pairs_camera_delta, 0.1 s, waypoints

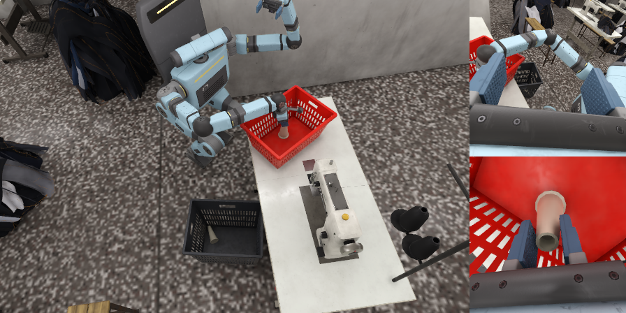R 275 -191 1627, 32 52 79, -6 84 -54, 29. L 164 -722 1472, -45 80 -39, -89 -40 21, 94. Camera 2165, -8 -54 -84

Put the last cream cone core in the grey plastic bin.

R: position x=-17 y=-30 z=-68 rotation rx=-0.1 ry=+0.2 rz=+0.1 grip=-3 | L: position x=-1 y=+0 z=+0
